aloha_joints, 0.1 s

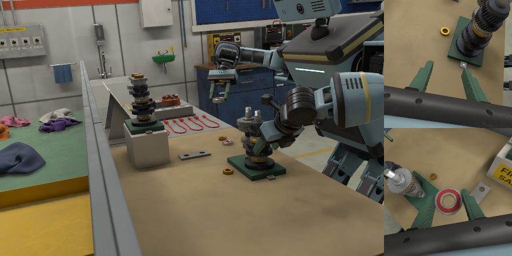R joints 135 62 -98 131 -96 48 24, 478 -147 233, 45 54 -71, 77 -64 0, 49. L joints 122 68 -100 104 -51 57 -63, 498 251 144, 7 -71 -71, -99 -11 1, 54. Torso joints 392. Base. Camera 969 1089 475, -28 -92 -26, -95 31 -8
[2.123, 1.193, -1.745, 1.813, -0.885, 0.992, -1.093, 0.49, 2.364, 1.086, -1.714, 2.281, -1.676, 0.841, 0.419, 0.44, 0.392, 0.000, 0.000, 0.000]

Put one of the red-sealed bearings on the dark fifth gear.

[2.111, 1.185, -1.744, 1.796, -0.881, 0.998, -1.118, 0.49, 2.400, 0.923, -1.669, 2.321, -1.828, 0.943, 0.779, 0.34, 0.392, 0.000, 0.000, 0.000]
